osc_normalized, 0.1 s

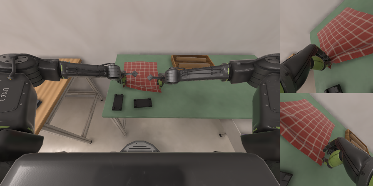R 520 -139 893, 2 0 -100, 100 -1 2, 19, tips 14 29 123, 23 64 127, 2 63 126, -12 64 122, -28 65 109. L 541 112 896, 0 0 -100, -100 0 0, 0, tips 16 -40 125, 23 -51 126, 4 -48 125, -13 -47 122, -28 -49 109. Base. Head 0 55. Camera 96 0 1405, 57 0 -82, 0 -100 0

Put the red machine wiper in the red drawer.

[-0.005, 0.010, -0.008, 0.000, -0.020, -0.001, 0.36, 0.000, 0.000, 0.000, -0.001, -0.014, -0.006, 0.000, 0.000, 0.000, 0.003, 0.011, 0.000, 0.008, 0.009, 0.000, 0.000, 0.000, 0.000, 0.000, 0.000, 0.000, 1.00, 0.000, 0.000, 0.000, 0.000, 0.000, 0.000, 0.000, 0.000, 0.000, 0.000, 0.000, 0.000, 0.000, 0.000, 0.000, 0.000, 0.000, 0.000, 0.000, 0.000]
